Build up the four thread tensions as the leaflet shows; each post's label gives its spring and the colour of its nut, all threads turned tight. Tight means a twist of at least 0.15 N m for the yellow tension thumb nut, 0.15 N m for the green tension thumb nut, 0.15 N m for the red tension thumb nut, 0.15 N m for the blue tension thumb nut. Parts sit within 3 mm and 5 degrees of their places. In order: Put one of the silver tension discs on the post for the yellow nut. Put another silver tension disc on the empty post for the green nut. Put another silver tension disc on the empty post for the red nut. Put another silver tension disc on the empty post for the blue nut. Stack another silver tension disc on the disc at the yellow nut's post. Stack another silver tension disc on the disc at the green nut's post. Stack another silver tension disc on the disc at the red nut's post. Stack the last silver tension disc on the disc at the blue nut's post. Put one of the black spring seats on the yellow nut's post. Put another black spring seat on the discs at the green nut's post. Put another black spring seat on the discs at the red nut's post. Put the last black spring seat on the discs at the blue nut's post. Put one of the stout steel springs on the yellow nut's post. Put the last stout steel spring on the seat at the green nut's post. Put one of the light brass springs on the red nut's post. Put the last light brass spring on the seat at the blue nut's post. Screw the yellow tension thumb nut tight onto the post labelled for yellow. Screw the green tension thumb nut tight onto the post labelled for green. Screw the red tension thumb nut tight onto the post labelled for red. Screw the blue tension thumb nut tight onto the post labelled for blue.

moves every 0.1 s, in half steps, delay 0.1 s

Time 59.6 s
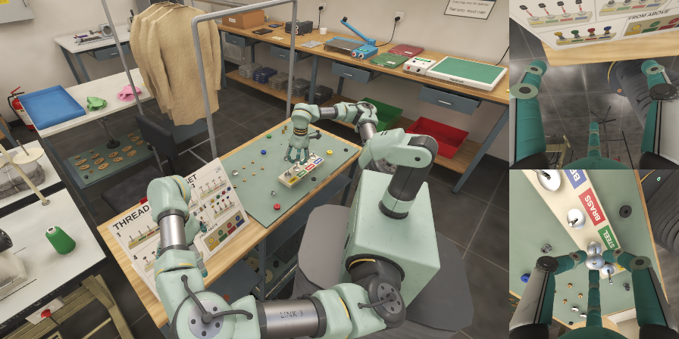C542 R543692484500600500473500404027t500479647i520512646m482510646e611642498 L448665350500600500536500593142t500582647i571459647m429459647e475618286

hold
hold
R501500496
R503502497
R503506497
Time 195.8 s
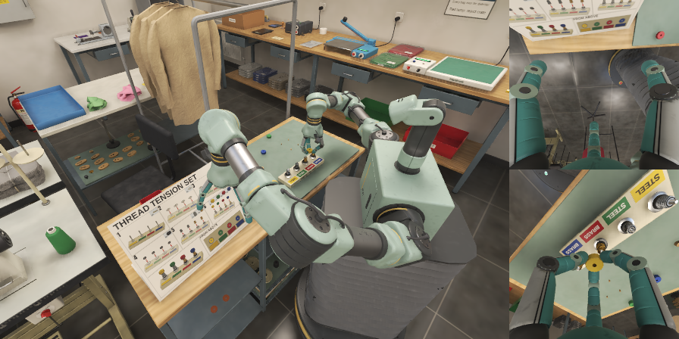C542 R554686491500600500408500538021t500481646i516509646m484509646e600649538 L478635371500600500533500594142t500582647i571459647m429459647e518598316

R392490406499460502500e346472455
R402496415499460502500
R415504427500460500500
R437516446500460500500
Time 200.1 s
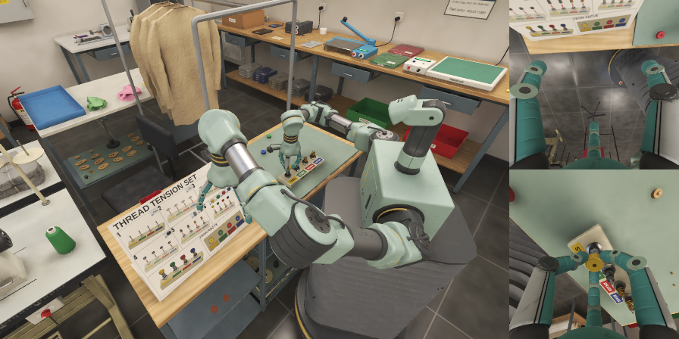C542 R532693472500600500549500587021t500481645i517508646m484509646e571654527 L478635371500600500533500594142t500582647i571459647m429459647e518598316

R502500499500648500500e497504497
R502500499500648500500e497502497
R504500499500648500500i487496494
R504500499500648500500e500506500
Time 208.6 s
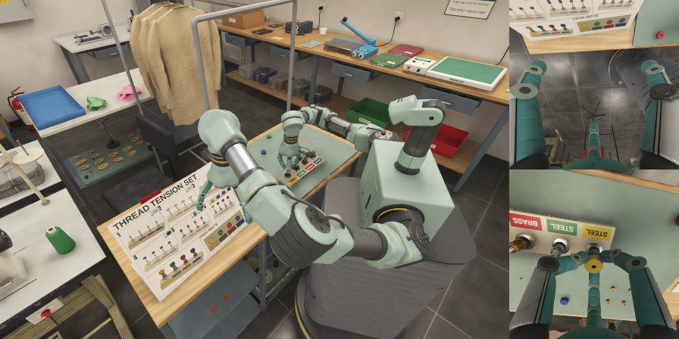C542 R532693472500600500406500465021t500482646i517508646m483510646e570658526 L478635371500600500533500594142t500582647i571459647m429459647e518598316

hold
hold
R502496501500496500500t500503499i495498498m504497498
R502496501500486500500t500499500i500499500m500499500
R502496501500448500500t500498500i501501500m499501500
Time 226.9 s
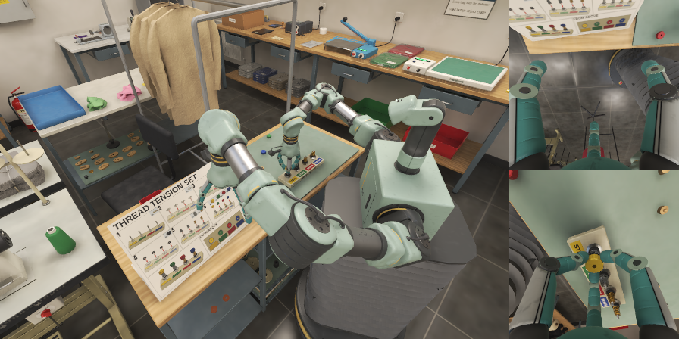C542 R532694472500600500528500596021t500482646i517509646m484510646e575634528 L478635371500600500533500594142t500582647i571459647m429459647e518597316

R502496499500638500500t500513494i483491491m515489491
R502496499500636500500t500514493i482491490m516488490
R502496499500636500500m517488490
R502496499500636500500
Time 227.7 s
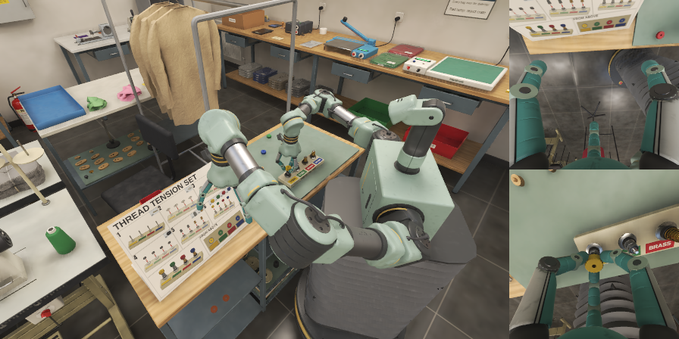C542 R532694472500600500597500476021t500482646i517509646m484509646e574642528 L478635371500600500533500594142t500582647i571459647m429459647e518597316

R503496497500636500500
R502496499501634498500
R502496499501618498500
R502496499500602500500i481492490m515487490
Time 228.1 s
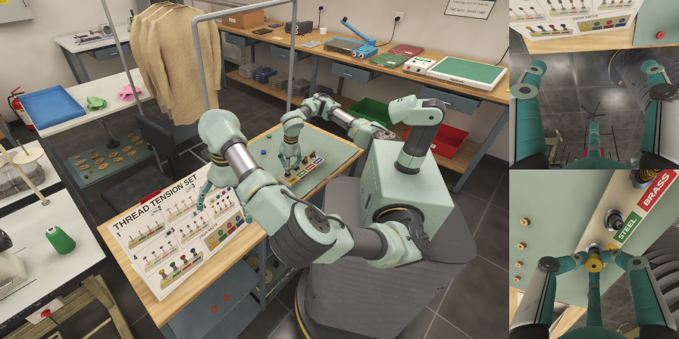C542 R532694472500600500555500417021t500482646i517508646m484510646e573646528 L478635371500600500533500594142t500582647i571459647m429459647e518597316

R502496499500588500500
R502496499500582500500
R502496499500578500500
R502496499500576500500
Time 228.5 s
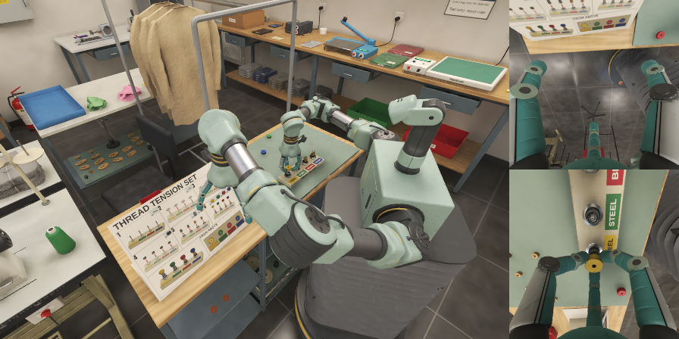C542 R532694472500600500511500401021t500482646i517508646m484510646e572649528 L478635371500600500533500594142t500582647i571459647m429459647e518597316

R502496499500562500500
R502496499500546500500i481494490m514485490
R502496499500534500500
R503496497500528500500m513483490
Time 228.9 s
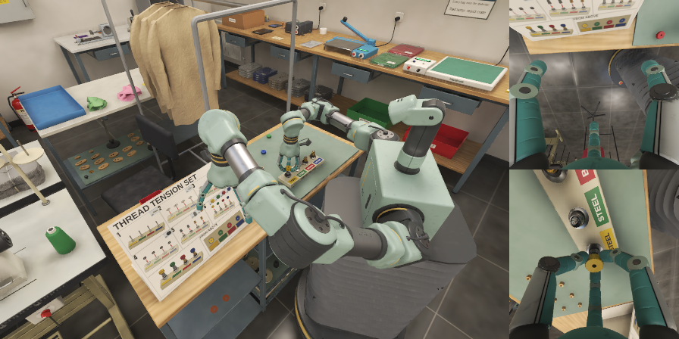C542 R532694472500600500481500402021t500482646i517508646m485511645e572651528 L478635371500600500533500594142t500582647i571459647m429459647e518597316

R502498499500498500500
hold
hold
hold
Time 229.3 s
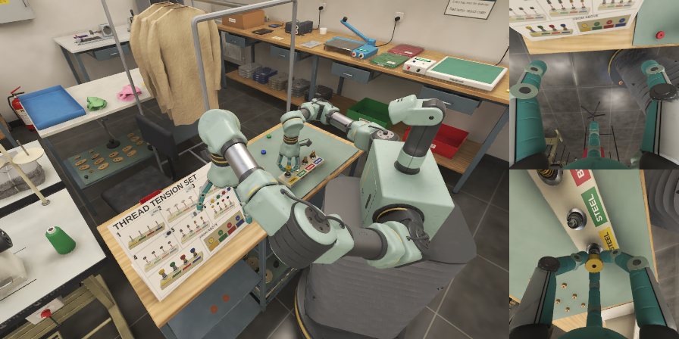C542 R532694472500600500482500402021t500482646i517509645m484510646e572651528 L478635371500600500533500594142t500582647i571459647m429459647e518597316

hold
R502496499500518500500
R502496499500536500500t500515493i481493490m514483490
R502496499500552500500
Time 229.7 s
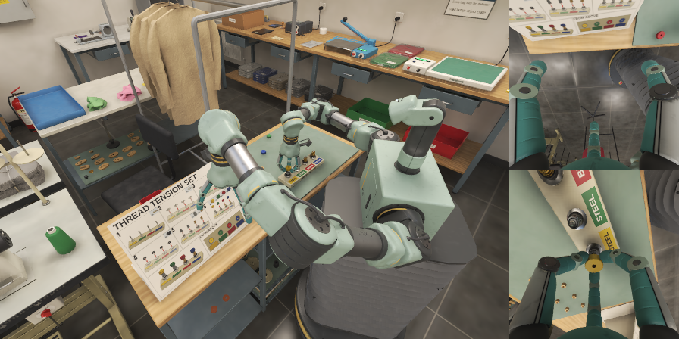C542 R532694472500600500475500403021t500482646i517508645m484510646e572651527 L478635371500600500533500594142t500582647i571459647m429459647e518597316

R502498499500558500500i480494490
R504498499500560500500i480495490m513482489
R504498499500556500500
R504498499500542500500m512482490
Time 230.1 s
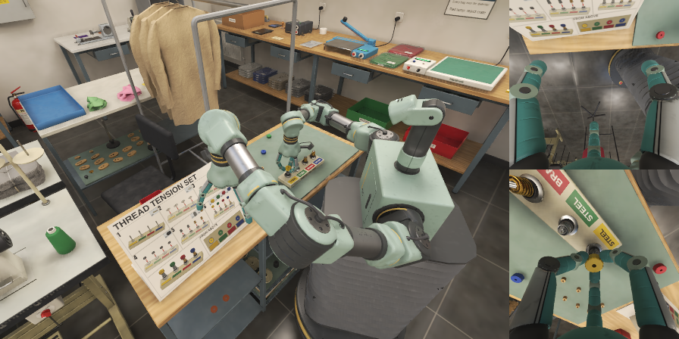C542 R532694473500600500446500416020t500482646i517508645m483507645e571654527 L478635371500600500533500594142t500582647i571459647m429459647e518597316

Ri480496490m513487491
Rt501513493m514491492
hold
Rt501512494i479497491m514492493
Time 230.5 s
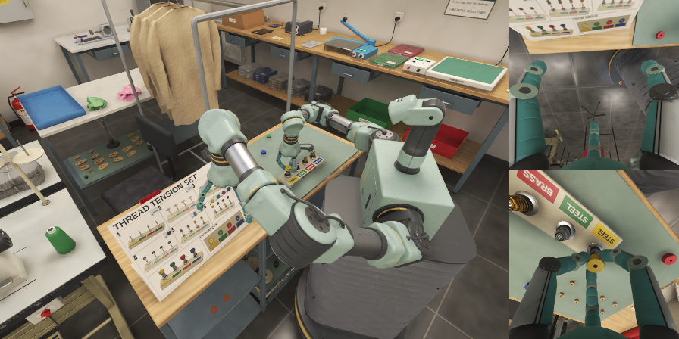C542 R532694473500600500438500421020t500483645i518508646m483505645e571654527 L478635371500600500533500594142t500582647i571459647m429459647e518597316

Ri478496490m514492492
R502496494t500506497i489497495m507496496
R502496494500500500500t500499500i500499500m500499500
Rt500498500i501501500m499500500
Rt500498500i502502500m498501500
R503496497500498500500t500498500i503503500m497502500
Rt500494500i505504500m495505500
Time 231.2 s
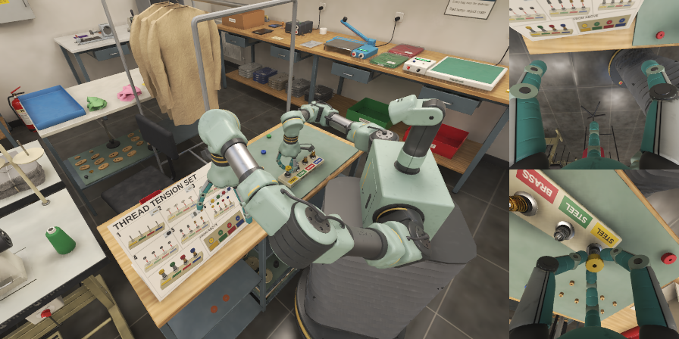C542 R532694472500600500438500421026t500479646i520508646m480506645e571654527 L478635371500600500533500594142t500582647i571459647m429459647e518597316

Rt500492500i503504501m495507501
Rt500494500i502504501m497506501
R502494501
R502480499
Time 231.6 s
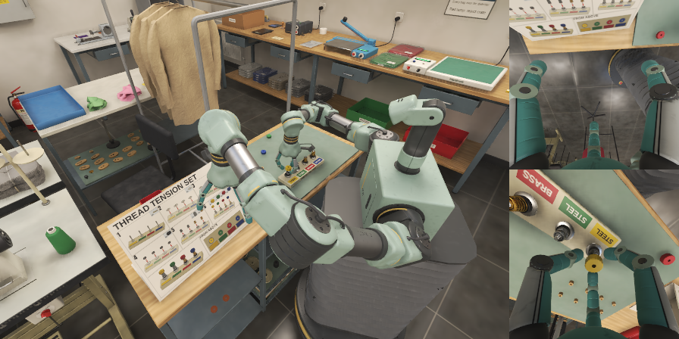C542 R532694472500600500439500421038t500472646i524512647m476512646e571654527 L478635371500600500533500594142t500582647i571459647m429459647e518597316

R501464504500494500500m500501500
R495450526500458500500i500501500
R488448555500418500500
R483464587500388500500
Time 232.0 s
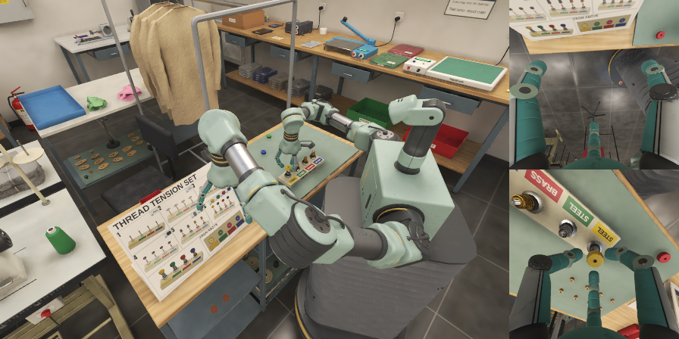C542 R531689474500600500448500415039t500472646i524513647m476513646e573648528 L478635370500600500533500594142t500582647i571459647m429459647e518597316

R480486611500376500500
R478506625500372500500
R477516629499370502500
R477518629499370502500
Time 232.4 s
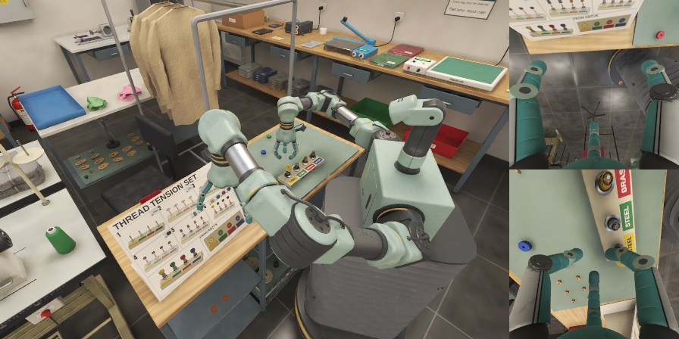C542 R528686492501600500513499401039t500472646i524514647m476513646e584642533 L478635371500600500533500594142t500582647i571459647m429459647e518597316

R475518628501370502500
R475518628501370502500
R475518628502370501500
R477518629502372501500
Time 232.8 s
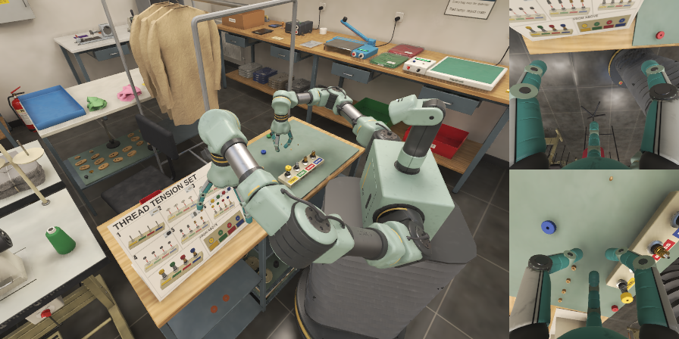C542 R523690513500600499575499434039t500472646i524514647m476513646e590640535 L478635371500600500533500594142t500582647i571459647m429459647e518597316

R476518626502374501500
R477518622501376502500
R477518620501378502500
R478516619501380502500
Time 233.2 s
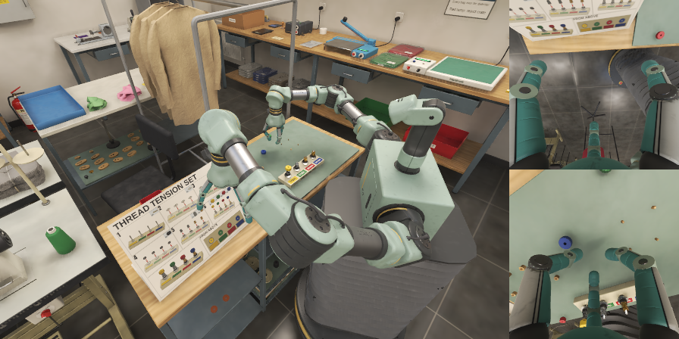C542 R519694534501600499600499498039t500472646i524514647m476513646e589639534 L478635371500600500533500594142t500582647i571459647m429459647e518597316

R479516613501382502500
R479516606502382501500
R483522595502378501500
R485528581502372501500
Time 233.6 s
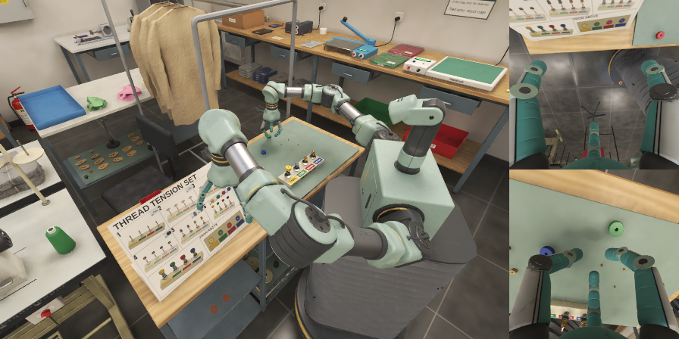C542 R515697552500600499581500559039t500472646i524514647m476513646e582638532 L478635371500600500533500594142t500582647i571459647m429459647e518597316

R490530555501366502500
R495530530501368502500
R501522511501398502500
R503512503502440501500
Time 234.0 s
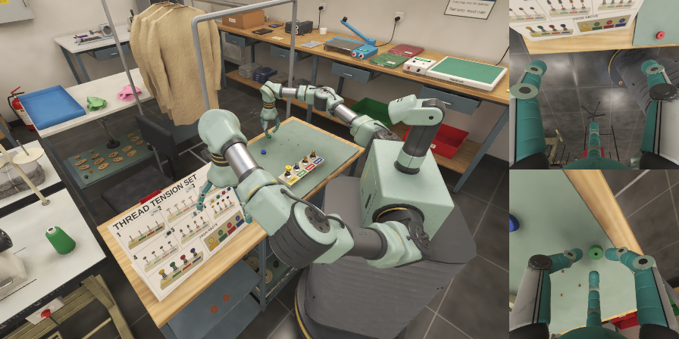C542 R513702562500600499521501598039t500472646i524514647m476514646e576640530 L478635371500600500533500594142t500582647i571459647m429459647e518597316

R502504499
hold
R501496496500498500500
hold
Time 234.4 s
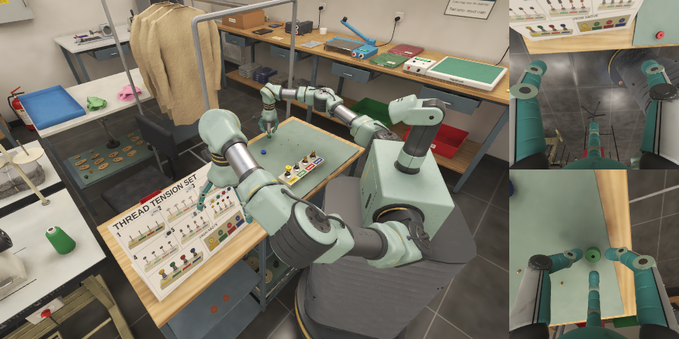C542 R513704562500600500503500600039t500472646i524514647m476514646e576640530 L478635371500600500533500594142t500582647i571459647m429459647e518597316

hold
hold
R504504495
R504514495
R506524495
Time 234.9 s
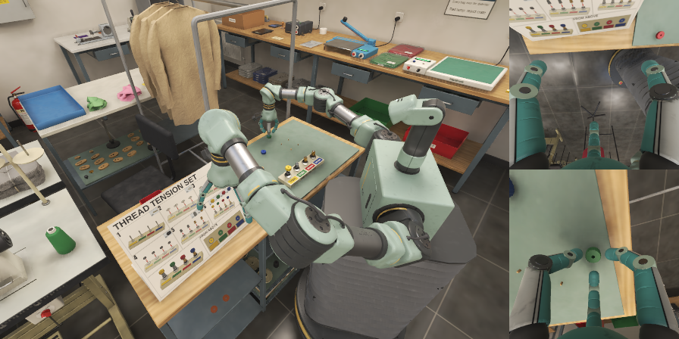C542 R513705562500600500503500600039t500472646i524514647m476514646e576641530 L478635371500600500533500594142t500582647i571459647m429459647e518597316

R503528497
R503524497
R503516497t500503501i496498500m503499501
R503508497502498501500t500511501i489494500m510495501
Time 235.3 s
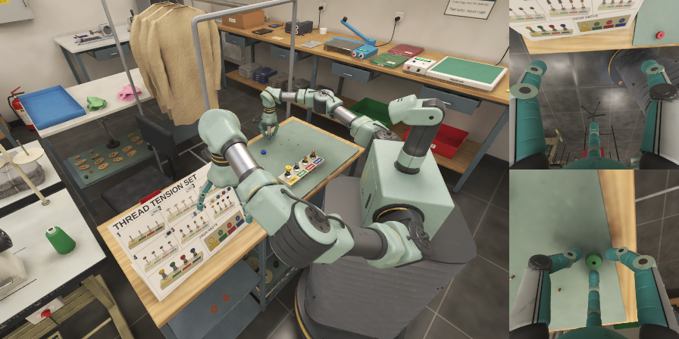C542 R513709562500600500503500600038t500472646i523514647m477513646e577643530 L478635371500600500533500594142t500582647i571459647m429459647e518597316

R503500497t500511500m510494500
R503498497500496500500t500505499i498498499m503498499
Rt500505497i494496496m508495496
Rt500509495i488493493m513493493
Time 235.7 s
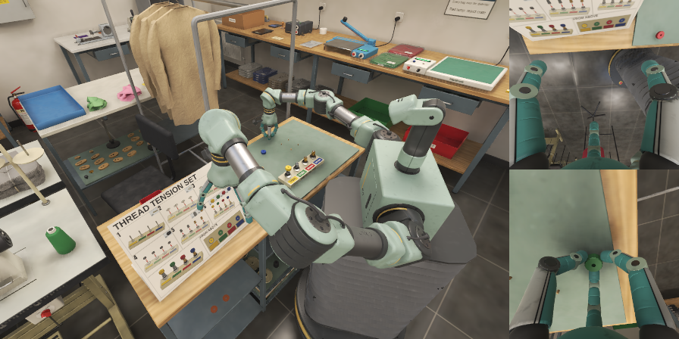C542 R514710562500600500501500600024t500480647i517510646m482510647e577643530 L478635371500600500533500594142t500582647i571459647m429459647e518597316

Rt500513495i484491492m516491492
Rt500512495
hold
hold
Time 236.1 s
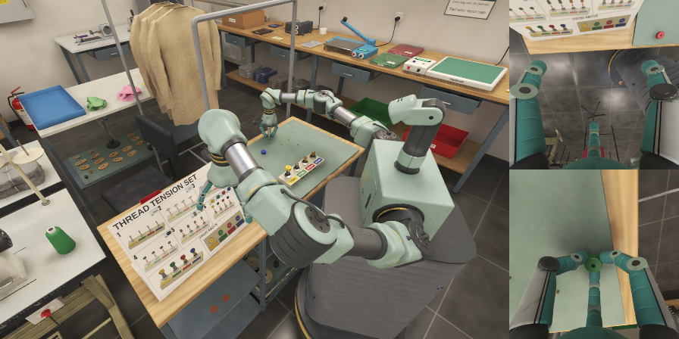C542 R514710562500600500501500600021t500481646i515509646m484510646e577643530 L478635371500600500533500594142t500582647i571459647m429459647e518597316

Rm514491493
R501494496
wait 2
R503490497
R503480497502498501500
R504458493502484501500
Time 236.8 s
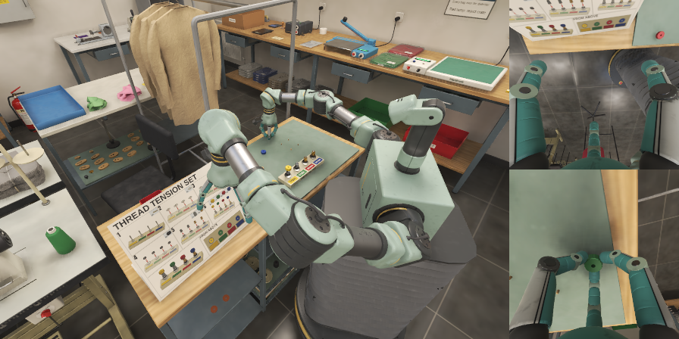C542 R513709562500600500501500600021t500481646i515509646m484510646e577643530 L478635371500600500533500594142t500582647i571459647m429459647e518597316

R506438485500468500500
R518430453500456500500
R530436417500450500500
R543450388500448500500
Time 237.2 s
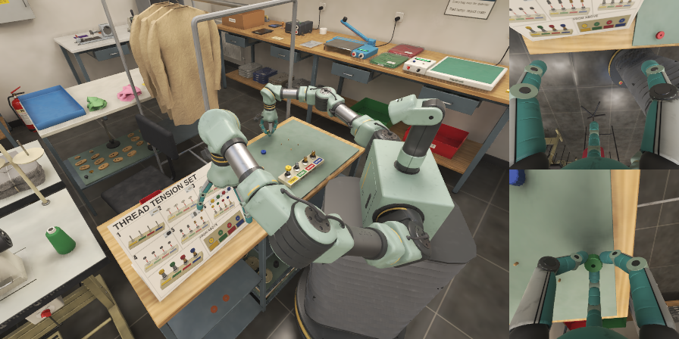C542 R515701558500600500484500599021t500481646i515509646m484510646e582637532 L478635371500600500533500594142t500582647i571459647m429459647e518597316

R549462375500448500500i487491493m514490492
R551470369498448499500
R551472369498448499500
R550472367498448499500
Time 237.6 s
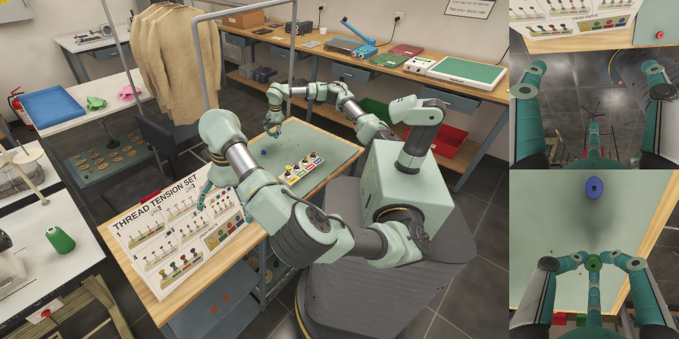C542 R522695539500600501456499590021t500481646i515509646m484510646e594635535 L478635371500600500533500594142t500582647i571459647m429459647e518597316

R550472367498448499500
R550472367500448500500
R551474367498448499500
R551472369498448499500
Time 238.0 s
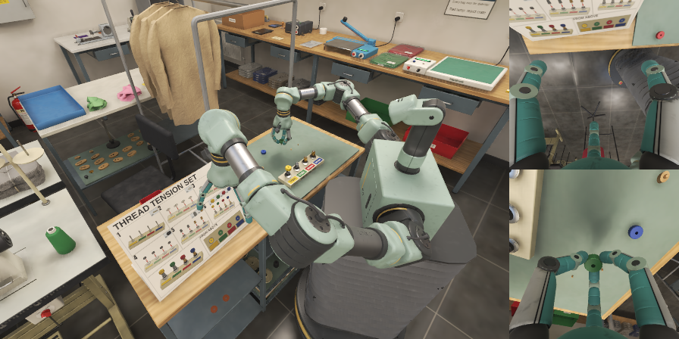C542 R530691518499600501432499573021t500481646i515509646m484510646e599633536 L478635371500600500533500594142t500582647i571459647m429459647e518597316

R551474369499448498500
R548474372501448498500
R546478378500450500500
R540488393498450499500
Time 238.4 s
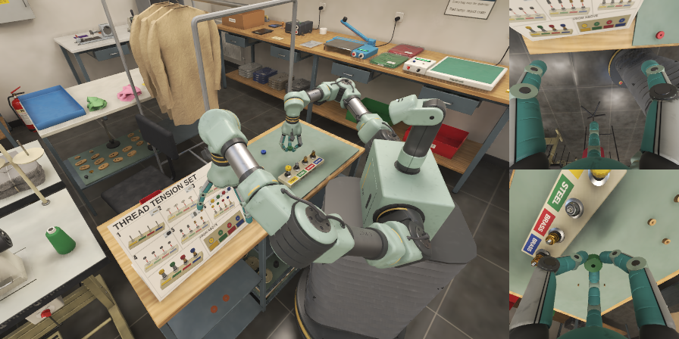C542 R538687497500600501414499551021t500481646i515509646m484510646e596630535 L478635371500600500533500594142t500582647i571459647m429459647e518597316

R534500414498448499500
R523514442499448498500
R513520468500450500500
R506518487500464500500
